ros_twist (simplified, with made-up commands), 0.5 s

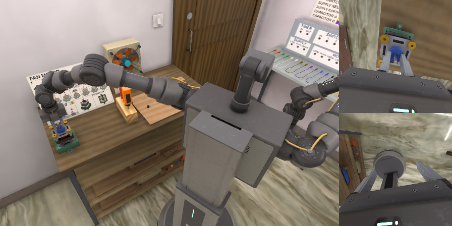R 343 -182 912, 0 0 -100, 0 -100 0, 110. L -286 757 955, 0 1 -100, 94 -34 -1, 26. Base. Camera -587 -133 1762, 61 42 -67, 58 -81 2

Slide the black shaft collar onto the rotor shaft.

right_twist: {linear: {x: 0.000, y: 0.000, z: 0.000}, angular: {x: 0.00, y: 0.00, z: 0.00}}
right_gripper: {position: 0.110}
left_twist: {linear: {x: 0.001, y: -0.001, z: 0.092}, angular: {x: 0.00, y: 0.00, z: 0.00}}
left_gripper: {position: 0.026}
cmd_vel: {linear: {x: 0.000, y: 0.000}, angular: {z: 0.002}}
